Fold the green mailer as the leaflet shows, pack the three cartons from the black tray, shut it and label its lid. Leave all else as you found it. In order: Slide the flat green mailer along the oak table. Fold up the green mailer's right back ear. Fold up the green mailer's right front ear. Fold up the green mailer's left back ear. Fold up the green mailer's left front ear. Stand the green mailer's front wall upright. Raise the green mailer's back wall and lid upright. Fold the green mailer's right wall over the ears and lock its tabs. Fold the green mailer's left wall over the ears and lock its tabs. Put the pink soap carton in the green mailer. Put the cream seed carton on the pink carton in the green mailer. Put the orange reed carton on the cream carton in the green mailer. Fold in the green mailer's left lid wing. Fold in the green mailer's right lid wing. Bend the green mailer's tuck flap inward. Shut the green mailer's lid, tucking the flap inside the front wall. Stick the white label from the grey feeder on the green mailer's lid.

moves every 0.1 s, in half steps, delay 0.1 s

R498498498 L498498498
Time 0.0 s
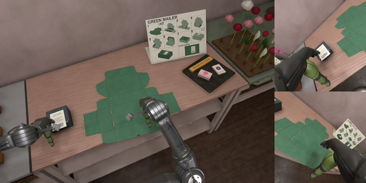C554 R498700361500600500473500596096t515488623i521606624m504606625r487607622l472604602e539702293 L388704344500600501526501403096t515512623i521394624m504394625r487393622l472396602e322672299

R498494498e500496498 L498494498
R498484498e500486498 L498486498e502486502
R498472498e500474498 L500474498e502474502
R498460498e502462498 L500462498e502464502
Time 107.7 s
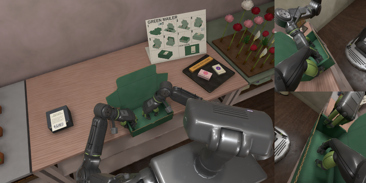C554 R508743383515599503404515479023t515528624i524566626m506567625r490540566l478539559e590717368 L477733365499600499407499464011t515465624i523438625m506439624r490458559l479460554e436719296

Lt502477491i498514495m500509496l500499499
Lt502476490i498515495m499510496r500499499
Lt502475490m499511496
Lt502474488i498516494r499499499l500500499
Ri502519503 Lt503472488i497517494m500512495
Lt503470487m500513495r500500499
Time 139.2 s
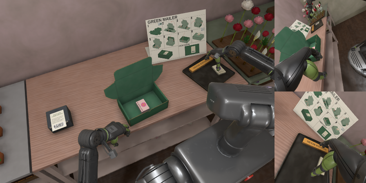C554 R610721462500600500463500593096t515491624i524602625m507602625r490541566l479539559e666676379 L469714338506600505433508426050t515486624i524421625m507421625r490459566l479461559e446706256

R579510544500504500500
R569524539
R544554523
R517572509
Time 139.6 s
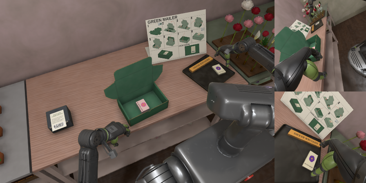C554 R624727471499600500465500594096t515491624i524602625m507602625r490541566l479539559e666677379 L469714338506600505433508426050t515486624i524421625m507421625r490459566l479461559e446706256

R504552500
R500516498
hold
hold
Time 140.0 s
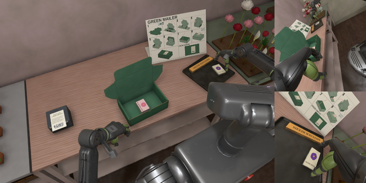C554 R625734471500600500465500594096t515491624i524602625m507602625r490541566l479539559e665679379 L469714338506600505433508426050t515486624i524421625m507421625r490459566l479461559e446706256

hold
hold
R496496498
hold
hold
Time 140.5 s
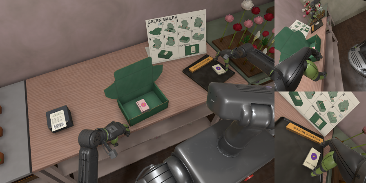C554 R624734471500600500465500594096t515491624i524602625m507602625r490541566l479539559e665679380 L469714338506600505433508426050t515486624i524421625m507421625r490459566l479461559e446706256

hold
R496516496
R494536496
R496540496
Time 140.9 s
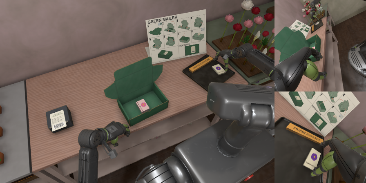C554 R624738471500600500465500594096t515491624i524602625m507602625r490541566l479539559e665681380 L469714338506600505433508426050t515486624i524421625m507421625r490459566l479461559e446706256

R500532498t500507500i500495500m500494500
R500522498t500513500i500489500m500488500
R500514498t500512500i500489500m500488500
R500506498t500510500i500490499m500490500
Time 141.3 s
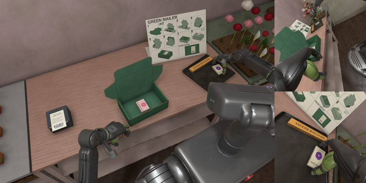C554 R624744471500600500465500594079t515500624i524594626m507594625r490541566l479539559e664683380 L469714338506600505433508426050t515486624i524421625m507421625r490459566l479461559e446706256

Rt500503501i500501500m499500500
Rt500508501i499500500m500498500r500500499l500500499
Rt501513501i499498501m500497500r500500497l500500497
Rt501513501i499495501m500495500l501500497
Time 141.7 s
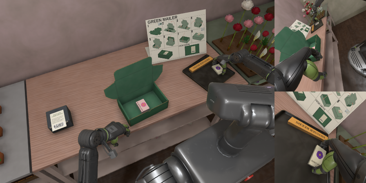C554 R624744470500600500465500594076t515502625i523593625m506593625r490540564l479539558e664683380 L469714338506600505433508426050t515486624i524421625m507421625r490459566l479461559e446706256

Rt500512500i500494501m500493500r500500497
Rr500500497l501501498
Rl500500498
Rr500500497l500500498
Rr500500497l500500498
hold
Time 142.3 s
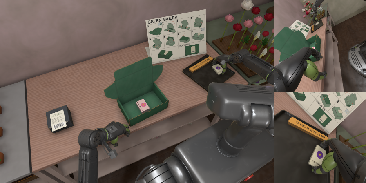C554 R624744471500600500465500594075t515502624i524593626m506593625r490540560l479539554e664683380 L469714338506600505433508426050t515486624i524421625m507421625r490459566l479461559e446706256

Rr500501497l500501498
hold
hold
Rr500501499l500501499
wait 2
R500476500r499501499
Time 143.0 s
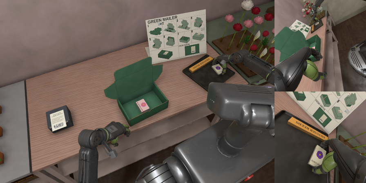C554 R624744471500600500465500594075t515502624i524593626m506593625r490542557l478541551e664683380 L469714338506600505433508426050t515486624i524421625m507421625r490459566l479461559e446706256

R500450500
R500424500
R496410494e510464499
R485412489
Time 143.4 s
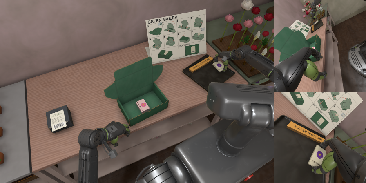C554 R624733471500600500465500594075t515502624i524593626m506593625r490542556l478541551e666678380 L469714338506600505433507426050t515486624i524421625m507421625r490459566l479461559e446706256

R466428478
R439456466500498500500
R420480454500496500500
R408492447500496500500
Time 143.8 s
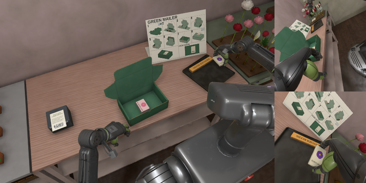C554 R612720464500600500463500593075t515502624i524593626m506593625r490542556l478541551e666675380 L469714338506600505433508426050t515486624i524421625m507421625r490459566l479461559e446706256

R406494445498496500500
R404494445498496500500
R406496447500496500500
R406496447500494500500
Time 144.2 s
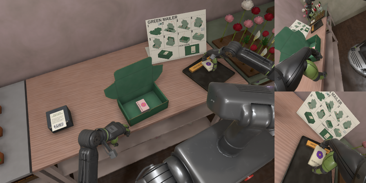C554 R594719454500600500461500592075t515502624i524593626m506593625r490542556l478541551e661680384 L469714338506600505433508426050t515486624i524421625m507421625r490459566l479461559e446706256

R406496445
R406496445500496500500e452528532
R406496445500496502500
R406496445498494502500
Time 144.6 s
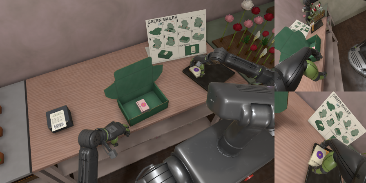C554 R573718442500600501458500591075t515502624i524593626m506593625r490542556l478541551e651687390 L469714338506600505433508426050t515486624i524421625m507421625r490459566l479461559e446706256

R406496447498494500500
R408494447
R406494445500496500500
R406496445
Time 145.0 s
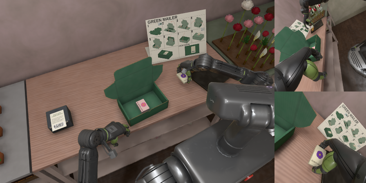C554 R552718430500600500456500590075t515502624i524593626m506593625r490542556l478541551e633694397 L469714338506600505433508426050t515486624i524421625m507421625r490459566l479461559e446706256

R406498447500496500500e407514521
R408500449e407508517
R408502451
R406502451
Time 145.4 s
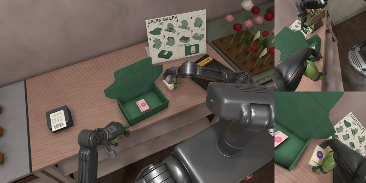C554 R531718419500600500454500589075t515502624i524593626m506593625r490542556l478541551e612697401 L469714338506600505433508426050t515486624i524421625m507421625r490459566l479461559e446706256

R404500451
R406502451502500500500
R408504453
R415510456e417492484
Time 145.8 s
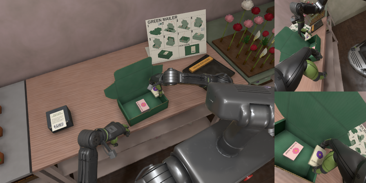C554 R509718409501600500454500589075t515502624i524593626m506593625r490542556l478541551e590698399 L469714338506600505433508426050t515486624i524421625m507421625r490459566l479461559e446706256

R427520463e435478491
R452540477e463494491
R477560490e487518485
R494570496e503530486
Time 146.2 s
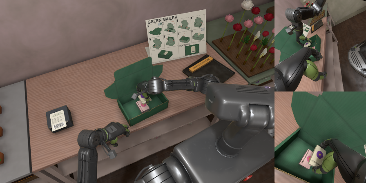C554 R495728402501600500454501589075t515502624i524593626m506593625r490542556l478541551e580697396 L469714338506600505433508426050t515486624i524421625m507421625r490459566l479461559e446706256

R500562500
R502550502
R502532500
R504516500
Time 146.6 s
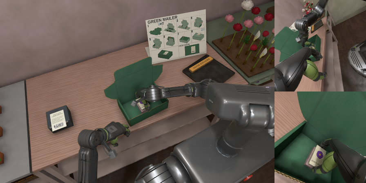C554 R494738402500600500454500589075t515502624i524593626m506593625r490542556l478541551e582702394 L469714338506600505433508426050t515486624i524421625m507421625r490459566l479461559e446706256

R504504500
hold
hold
R502498500500500500500
hold
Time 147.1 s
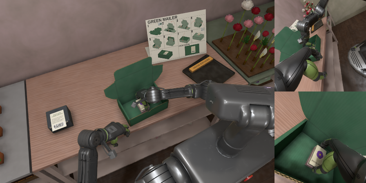C554 R494739402500600500454500589075t515502624i524593626m506592625r490542556l478541551e582702394 L469714338506600505433508426050t515486624i524421625m507421625r490459566l479461559e446706256

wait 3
R502498500
hold
hold
Rm500494500
Rt500506500i500498500m500497500
Rt500499500i500501500m500501500
Rt500498500i500503500m500502500
Rt500496500i500504500m500504500
hold
Rt500497500i500499500r500500501l500500501
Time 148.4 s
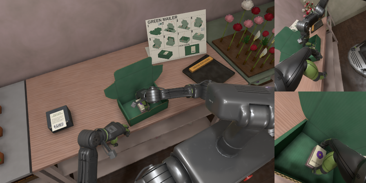C554 R494739402500600500454500589084t515497624i524596626m506597625r490542556l478541551e582702394 L469714338506600505433508426050t515486624i524421625m507421625r490459566l479461559e446706256

Ri500499500r500500503
Rr500499503l501498505
Ri500501500r500498507l500499503
Rl501497504
Rr500500504l501498503
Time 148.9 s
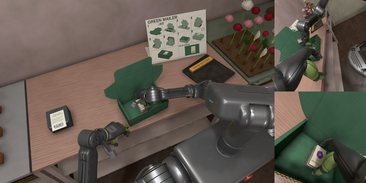C554 R494739402500600500454500589085t515496624i524596626m506597625r490541562l478540555e582702394 L469714338506600505433508426050t515486624i524421625m507421625r490459566l479461559e446706256

Rr500500502l501499503
Rr500500502
hold
Rl500501501
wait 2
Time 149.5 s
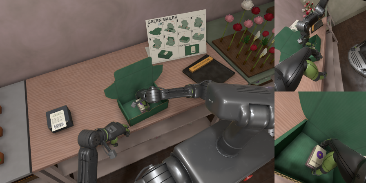C554 R494739402500600500454500589085t515496624i524596626m506597625r490540566l478539559e582702394 L469714338506600505433508426050t515486624i524421625m507421625r490459566l479461559e446706256

R506498500
hold
hold
R502490500
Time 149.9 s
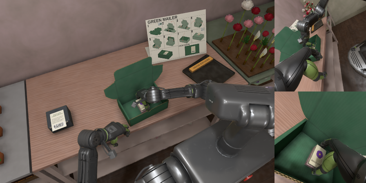C554 R494739402500600500454500589085t515496624i524596626m506597625r490540566l478539559e582702394 L469714338506600505433508426050t515486624i524421625m507421625r490459566l479461559e446706256

R502454498
R506418498
R524416504
R547432515
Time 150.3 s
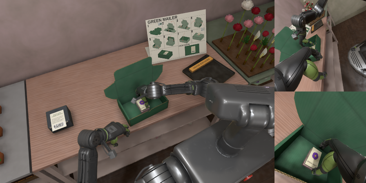C554 R498724403500600500454500589085t515496624i524596626m506597625r490540566l478539559e582698397 L469714338506600505433508426050t515486624i524421625m507421625r490459566l479461559e446706256

R574456527e560482528
R595476535e586490526
R601484539e598494519
R599486539t500507500i500496499m500494500
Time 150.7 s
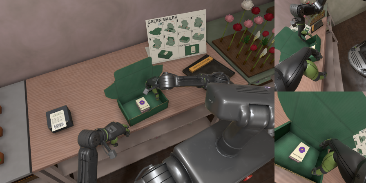C554 R518719411500600501454499589085t515496624i524596626m506597625r490540566l478539559e599695402 L469714338506600505433508426050t515486624i524421625m507421625r490459566l479461559e446706256

R595488543t500513500i500490499m500488500
R592492551t500513500i500489500m500488500
R587496560498498500500t500513500i500487500m500488500
R583498568498496500500t500501500i500498500m500499500
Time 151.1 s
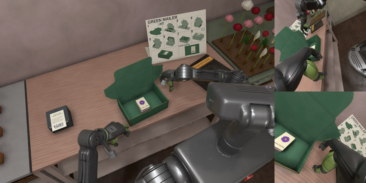C554 R537718423500600500453500588055t515512624i524582625m506582625r490540566l478539559e621693401 L469714338506600505433508426050t515486624i524421625m507421625r490459566l479461559e446706256

R580500574t500505500i500497500m500498500r500500499
R578502574500498500500i500495500m500495500r500500501
R578502574500496500500i500495500m500495500r500500501e565474485
R578502576t500504500i500495500m500495500
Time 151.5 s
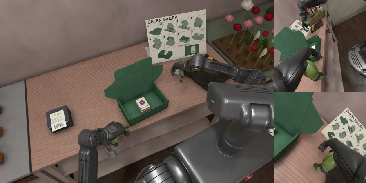C554 R552719437500600500450500587049t515514624i524578625m506579625r490540566l478539559e637689398 L469714338506600505433508426050t515486624i524421625m507421625r490459566l479461559e446706256

R578500576502496500500t500504500i500499500m500499500r500500499
R576502575t500502500i500498500m500498500r500500499
R576502575500498500500t500503500i500498500m500497500
R576502575500498500500t500499500i500499500m500499500
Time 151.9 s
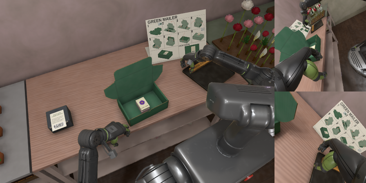C554 R568719454500600500448500586044t515517624i524576625m506576625r490540566l478539559e646685395 L469714338506600505433508426050t515486624i524421625m507421625r490459566l479461559e446706256

R576502575502496500500t500500501
R576502575502496500500t500499500
R576500573
R576502573500498500500
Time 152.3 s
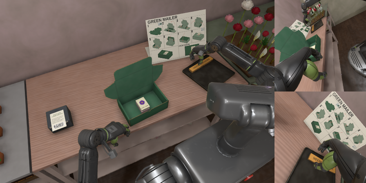C554 R585720471500600500446500584044t515517624i524576625m506576625r490540566l478539559e648684394 L469714338506600505433508426050t515486624i524421625m507421625r490459566l479461559e446706256

R569510567500496500500
R558524558502496500500
R537552535
R517574513
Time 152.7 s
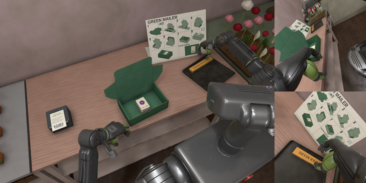C554 R597727484499600500444500583044t515517624i524576625m506576625r490540566l478539559e643685396 L469714338506600505433508426050t515486624i524421625m507421625r490459566l479461559e446706256

R506554502
Re500500500
hold
hold
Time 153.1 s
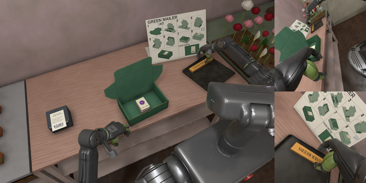C554 R598734484500600500444500583044t515517624i524576625m506576625r490540566l478539559e643687396 L469714338506600505433508426050t515486624i524421625m507421625r490459566l479461559e446706256

R500508498t500498500i500503500m500503500
R502520498
R502524498t500498500
R502522500
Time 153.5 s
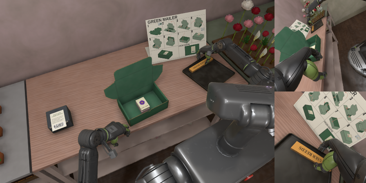C554 R598739484500600500444500583049t515515624i524579625m506579625r490540566l478539559e642688396 L469714338506600505433508426050t515486624i524421625m507421625r490459566l479461559e446706256

R502514500
hold
hold
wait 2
R500496498
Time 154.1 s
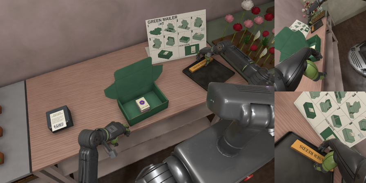C554 R598740485500600500444500583049t515515624i524579625m506579625r490540566l478539559e642689395 L469714338506600505433508426050t515486624i524421625m507421625r490459566l479461559e446706256

R498496496
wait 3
R500498498
R500502498
R500506498
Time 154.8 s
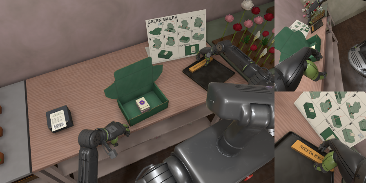C554 R598740484500600500444500583049t515515624i524579625m506579625r490540566l478539559e642689395 L469714338506600505433508426050t515486624i524421625m507421625r490459566l479461559e446706256

R500506498
R500506498
R500506498
R500506498
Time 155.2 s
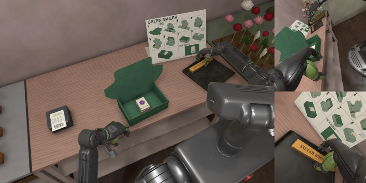C554 R598742484500600500444500583049t515515624i524579625m506579625r490540566l478539559e641690395 L469714338506600505433508426050t515486624i524421625m507421625r490459566l479461559e446706256

R500506498
R500504498
hold
R500496498
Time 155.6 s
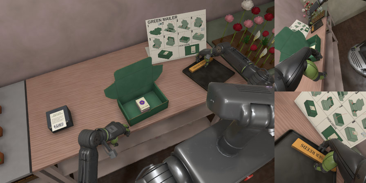C554 R598743484500600500444500583049t515515624i524579625m506579625r490540566l478539559e641690395 L469714338506600505433508426050t515486624i524421625m507421625r490459566l479461559e446706256

hold
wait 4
R505498492500500498500
R509498487t500506500i500494500m500494500
R507502489t500513500i500488500m500488500
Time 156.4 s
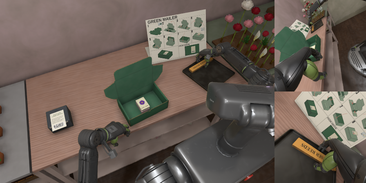C554 R599744483501600500444501583047t515516624i524578625m506578625r490540566l478539559e643690395 L469714338506600505433508426050t515486624i524421625m507421625r490459566l479461559e446706256

R502504496i500488500m500488500
Rt500511500i500489500m500489500
R500500498t501502499i500500499m500500499
Rt501507498i499499499m500499498r500500498l501500498
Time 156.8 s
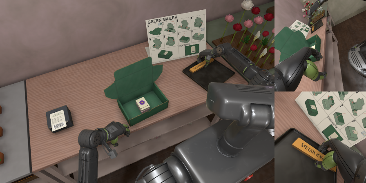C554 R599744483500600500444500583030t515523625i524568626m506568626r490540566l478539559e643690394 L469714338506600505433508426050t515486624i524421625m507421625r490459566l479461559e446706256

Rt501511497i499498499m500498498r500500497
Ri499496499l501500497
Rt501511498i499494499m500494499r500500497
Rt501510498r500500497l501500498
Rl500500498
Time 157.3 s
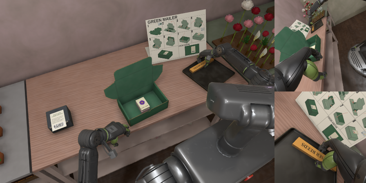C554 R599744483500600500444500583029t515525624i523569625m507569625r490540561l479539555e643690394 L469714338506600505433508426050t515486624i524421625m507421625r490459566l479461559e446706256

Rr500500497l500500498
hold
Rr500501497l500501498
hold
R502496498
R502478498i500494499r500501498l500501498
R500452498
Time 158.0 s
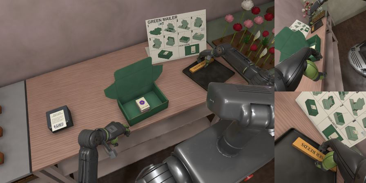C554 R599744483501600500444501583029t515525624i523569625m507569625r490541558l478541552e643690394 L469714338506600505433508426050t515486624i524421625m507421625r490459566l479461559e446706256

R498424500
R496408496r500502499l500501500
R489412487
R474428474
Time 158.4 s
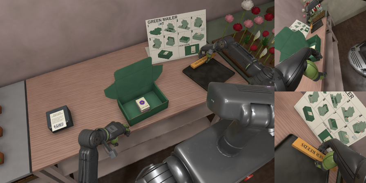C554 R599728482501600500444500583029t515525624i524569625m507569625r490542556l478542551e646684395 L469714338506600505433508426050t515486624i524421625m507421625r490459566l479461559e446706256

R454454453500502500500
R437476436500504500500
R428492427
R426496423500504502500e508500495
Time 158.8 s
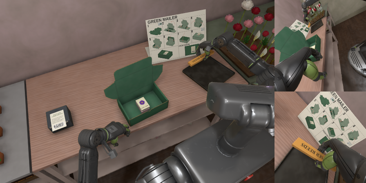C554 R588719472501600500446500584029t515525624i524569625m507569625r490543556l478542551e649683393 L469714338506600505433508426050t515486624i524421625m507421625r490459566l479461559e446706256

R424496423500504502500
R424494423498504500500
R424494423498504500500
R424494423500504500500
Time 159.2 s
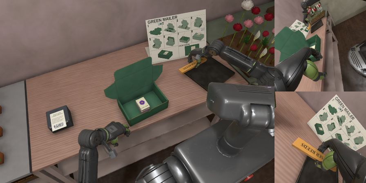C554 R571719455501600500449500586029t515525624i524569625m507569625r490543556l478542551e647685394 L469714338506600505433508426050t515486624i524421625m507421625r490459566l479461559e446706256

R426494423500504500500
R426494421
R426494423498504500500
R424496425498504500500e439516521
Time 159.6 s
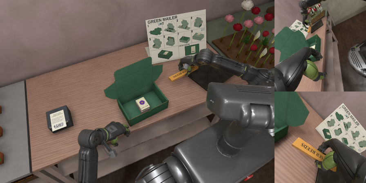C554 R553718436501600500452500588029t515525624i524569625m507569625r490543556l478542551e637689398 L469714338506600505433508426050t515486624i524421625m507421625r490459566l479461559e446706256

R425496429500502500500e431512521
R421498432500502500500
R417500438
R412500444
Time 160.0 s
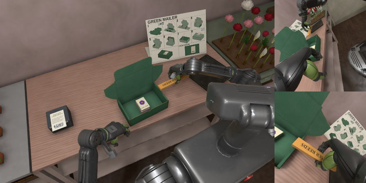C554 R538718423501600500453500588029t515525624i524569625m507569625r490543556l478542551e620693402 L469714338506600505433508426050t515486624i524421625m507421625r490459566l479461559e446706256

R410500448
R408500451
R408502453e399498495
R408502455
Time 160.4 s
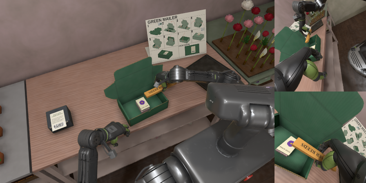C554 R514718411501600500453501588029t515525624i524569625m507569625r490543556l478542551e598694402 L469714338506600505433508426050t515486624i524421625m507421625r490459566l479461559e446706256

R410502454
R417508456
R440530470
R467554484
